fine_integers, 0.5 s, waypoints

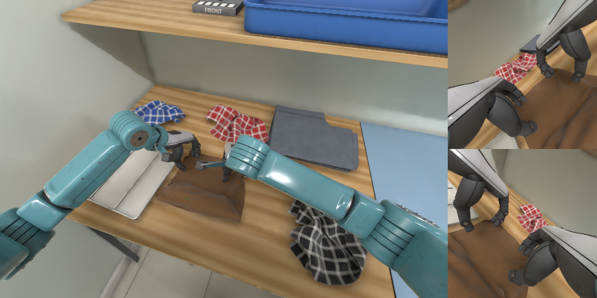R 499 58 836, -3 18 -98, 100 5 -2, 46, tips 15 16 124, 21 77 126, 4 77 125. L 517 172 837, -7 -16 -98, -94 35 1, 46, tips 15 -16 124, 21 -77 125, 4 -77 125. Base. Head 9 49. Camera 159 12 1324, 65 10 -75, 15 -99 0
49940,5767,83619,-20633,-21651,-1611,4573,1506,1645,12423,2102,7723,12556,381,7714,12508,51746,17213,83715,17048,-24555,1364,4562,1508,-1636,12437,2131,-7670,12524,419,-7726,12516,0,0,0,1513,8513

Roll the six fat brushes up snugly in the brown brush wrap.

49581,6076,80298,-21492,-20710,-1682,4589,1514,1631,12424,2099,7729,12554,385,7721,12504,51360,17130,80405,18031,-23726,1361,4592,1525,-1608,12433,2128,-7677,12522,422,-7734,12512,33,5,5,1516,8513
